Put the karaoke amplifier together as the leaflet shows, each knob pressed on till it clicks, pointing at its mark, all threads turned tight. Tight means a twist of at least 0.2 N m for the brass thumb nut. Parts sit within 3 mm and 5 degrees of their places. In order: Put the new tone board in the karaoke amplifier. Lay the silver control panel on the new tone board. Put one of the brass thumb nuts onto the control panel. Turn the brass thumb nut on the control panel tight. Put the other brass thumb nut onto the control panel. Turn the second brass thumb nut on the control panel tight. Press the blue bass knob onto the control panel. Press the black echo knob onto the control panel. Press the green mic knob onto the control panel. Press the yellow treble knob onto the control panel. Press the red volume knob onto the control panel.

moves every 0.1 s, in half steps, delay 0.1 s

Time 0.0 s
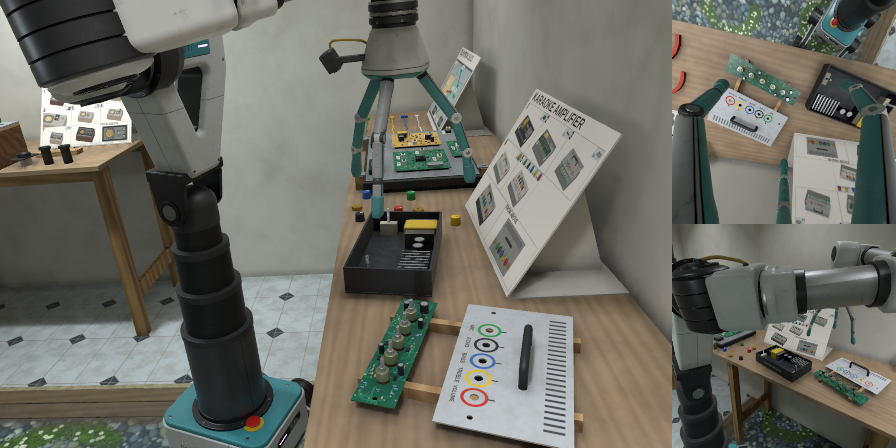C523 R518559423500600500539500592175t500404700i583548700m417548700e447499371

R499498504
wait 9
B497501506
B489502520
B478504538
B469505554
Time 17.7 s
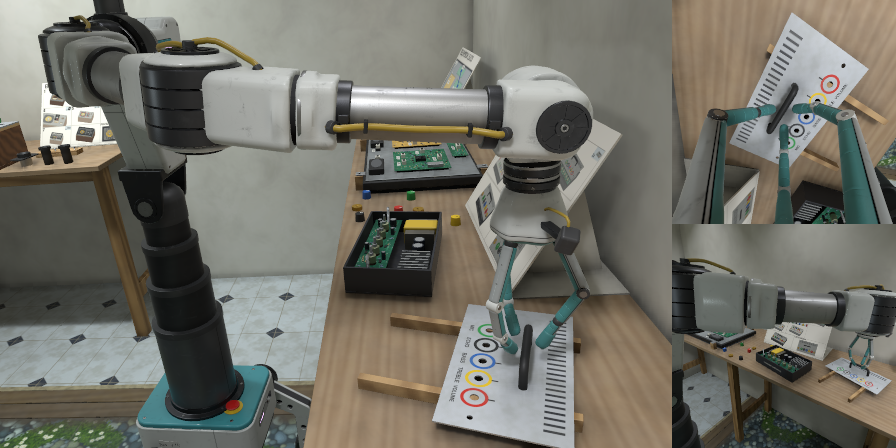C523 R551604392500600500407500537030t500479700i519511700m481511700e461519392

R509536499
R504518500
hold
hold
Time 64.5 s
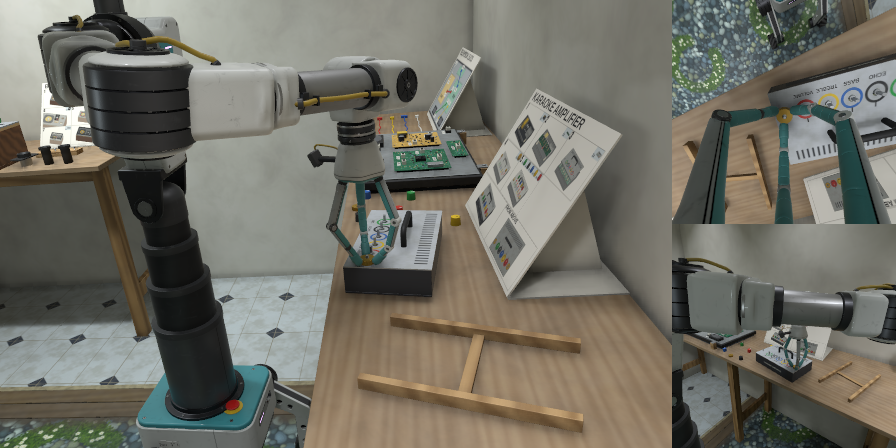C523 R505601454500600500586500551020t500485699i514508699m485508699e451518385

R499498504500550500500t500506498i491495497m509496497
R499498504500596500500e498502499
R499498502500634500500t500505499i492496498m508496498
R499498502500650500500i491496497
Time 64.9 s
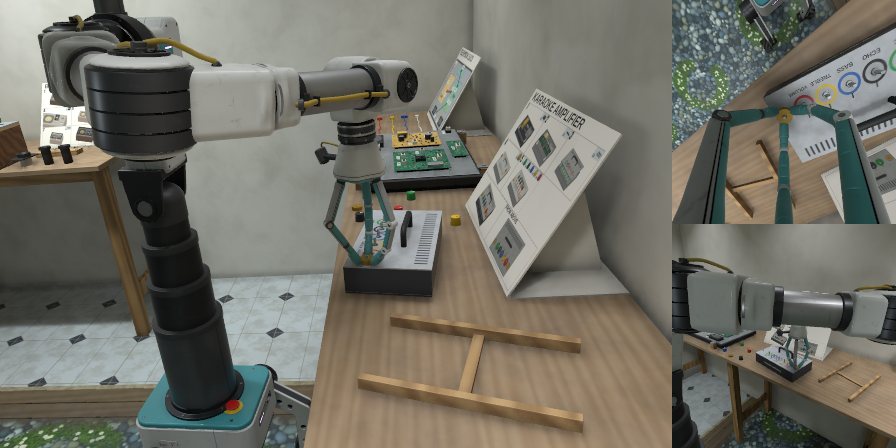C523 R505601454500600500597500522020t500485699i515508699m485508699e451518385

R499498502500654500500t500507498i489495497m510495497e493506495
R497498501500656500500i489495496m510494496
R497498501500656500500t500506498i490495497m509495497
R497498501500656500500t500505498i491496497m508496497e493504495
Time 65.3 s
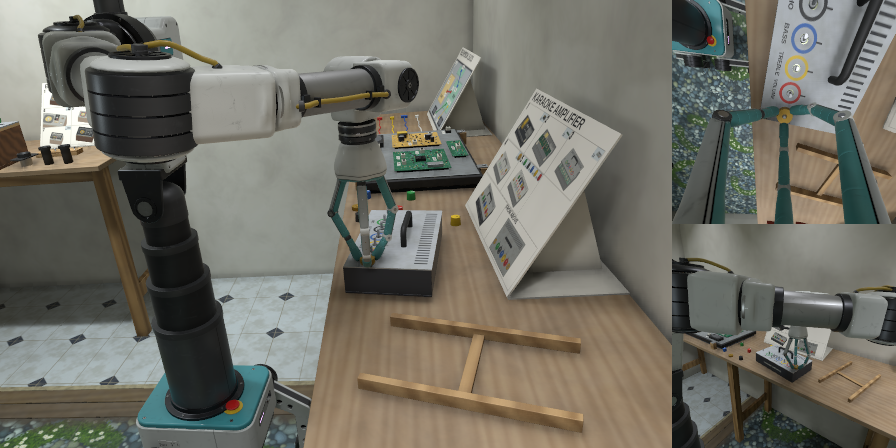C523 R505601454500600500580500439020t500485699i515508699m486508699e451519385

R499498502500654500500i492496497
R499498502500654500500m507496498
R499498502498656499500t500508498i488495496m510495497
R497498501498656499500t500510497i485494495m513493495e496502499
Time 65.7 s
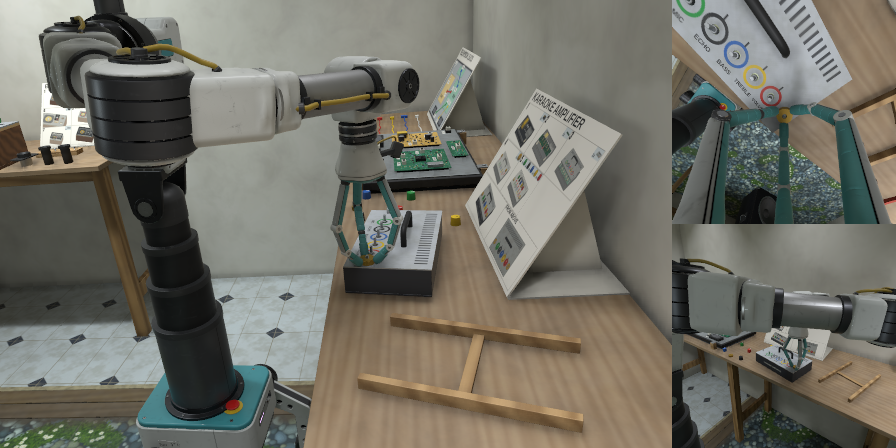C523 R505601454499600500504500400020t500484699i515508699m486508699e451520385

R497498501498656499500t500511497
R497498501500656500500t500510497
R497498501500656500500i486494495
R497498501500656500500i487494496m512494496
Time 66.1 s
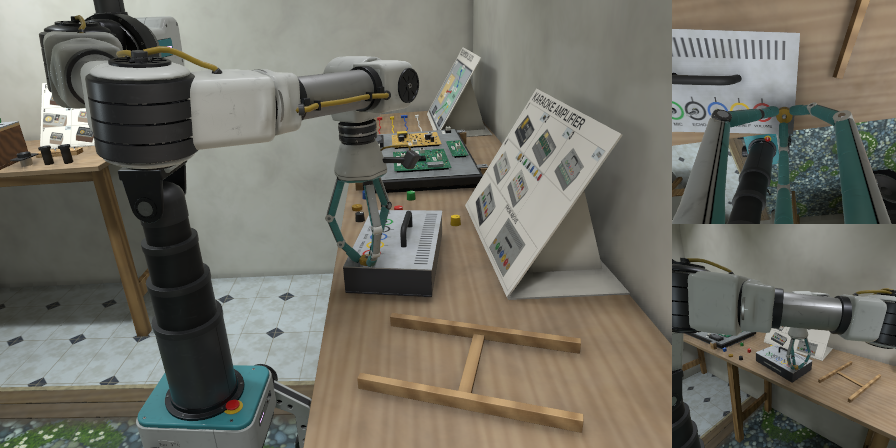C523 R505601455500600500425500434019t500485699i514508699m486508699e450520385

R497498501498654499500e496506499
R497498501498654499500
R497498503500654500500t500508498i488495496m512495496
R497498503500656500500i489495496
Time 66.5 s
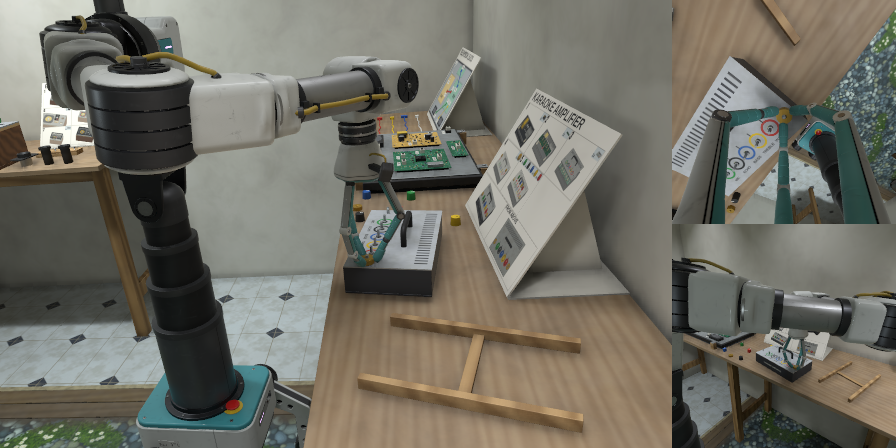C523 R505601454500600500401500516019t500485699i514508699m485508699e450522385

R497498501500656500500m511496496e496504499
R497498501500656500500i490496497
R497498503500656500500t500507498m511496497
R497498503500656500500m510496497
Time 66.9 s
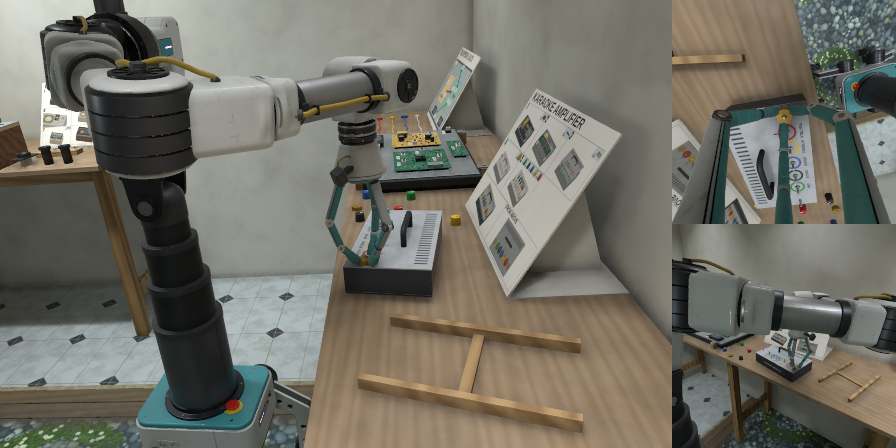C523 R505601454500600500451500587019t500485699i514508699m485508699e450523385

R499498504500656500500t500506498i491496497e498506499
R499498504500646500500
R499498502500606500500
R499498502500558500500
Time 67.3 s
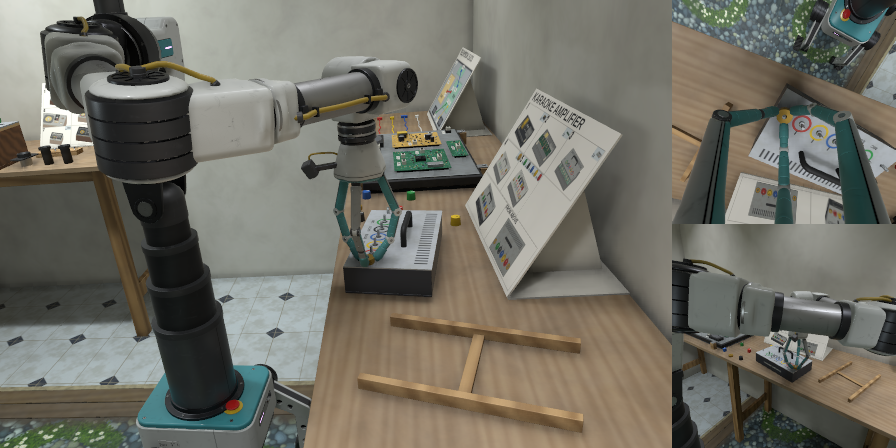C523 R505601454500600500534500594020t500485699i514509699m485508699e450524385

hold
Rt500503500i493497498m507497498
Rt500503499
Rm508497498
R499496502t500502499i496498499m504498499
R499492504t500501500i499500500m500499500
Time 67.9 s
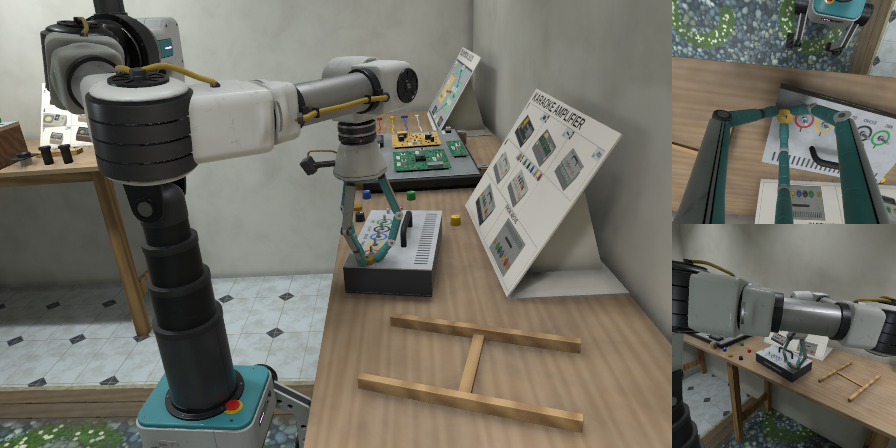C523 R505601454500600500549500587020t500485699i515509699m485509699e450524385

R497490503500476500500t500499500i501501500m499501500
R497490503500430500500t500498500i501501500m499501500
R497492501500388500500t500498500i502501500m498501500
R499494502500362500500t500497500i503501500m498501500e497488497
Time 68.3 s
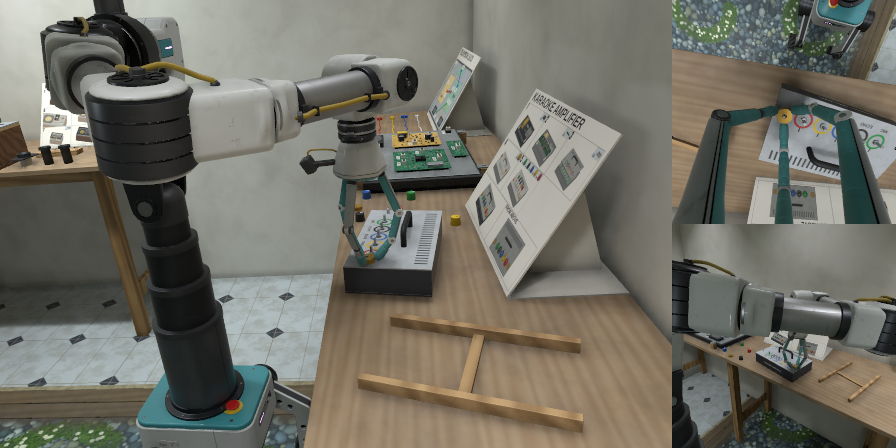C523 R505600454500600500537500593024t500483699i516510700m484510699e450524385

R499496502500356500500t500497500i502501500m498501500
R499496504500352500500t500497500
R497498503498352499500i501500500
R499498502498352499500
